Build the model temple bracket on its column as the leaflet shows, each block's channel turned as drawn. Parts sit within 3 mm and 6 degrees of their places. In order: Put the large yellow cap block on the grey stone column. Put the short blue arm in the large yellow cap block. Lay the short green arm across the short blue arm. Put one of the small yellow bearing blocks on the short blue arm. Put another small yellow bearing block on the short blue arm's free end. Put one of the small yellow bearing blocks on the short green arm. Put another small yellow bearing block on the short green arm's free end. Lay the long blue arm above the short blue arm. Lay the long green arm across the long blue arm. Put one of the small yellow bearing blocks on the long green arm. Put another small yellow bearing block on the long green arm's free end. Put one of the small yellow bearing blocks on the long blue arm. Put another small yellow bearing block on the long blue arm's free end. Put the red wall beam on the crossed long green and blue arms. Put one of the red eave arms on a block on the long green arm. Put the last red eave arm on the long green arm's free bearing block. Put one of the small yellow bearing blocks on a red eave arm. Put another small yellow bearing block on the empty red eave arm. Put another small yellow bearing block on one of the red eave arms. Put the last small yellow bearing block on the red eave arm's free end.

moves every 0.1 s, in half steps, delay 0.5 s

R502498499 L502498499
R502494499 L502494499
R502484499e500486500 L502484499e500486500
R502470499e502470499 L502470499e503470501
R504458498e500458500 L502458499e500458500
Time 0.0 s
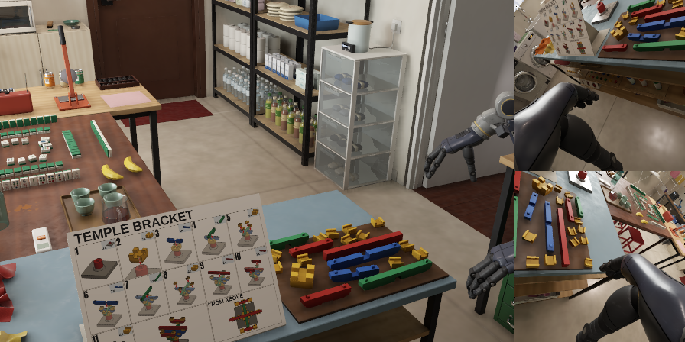C525 R635660587500600500402500520096t515488623i521606624m504606625r487607622l472604602e693675567 L622665467500600500598500480096t515512623i521394624m504394625r487393622l472396602e679682448

R504448498e495454503 L504448498e491454500
R502448499e495452503 L504448498e492454497
R500452500e498454501 L502454499e496456497
R502454499e498456501 L502456499e497456495
R502458499e500458500 L502456499e501458502
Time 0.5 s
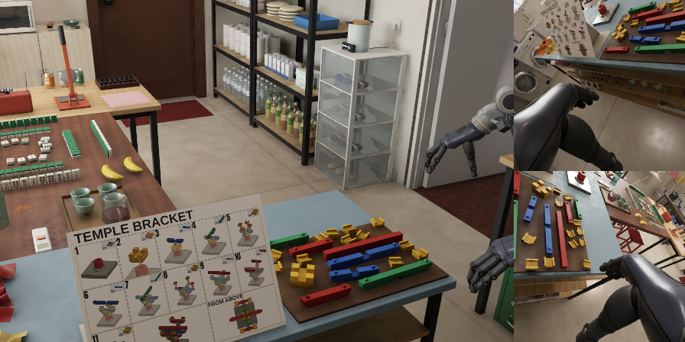C525 R635654587501600500402501520096t515488623i521606624m504606625r487607622l472604602e693669567 L622659467500600500598500480096t515512623i521394624m504394625r487393622l472396602e678676448

R503458501e502458499 L502456499e501458506
R503456501e499458498 L503456501e500458500
R502454499e497456499 L502456499e498458496
R503458496e500458500 L502458499e502460504
R504466498e505464497 L502466499e509464505
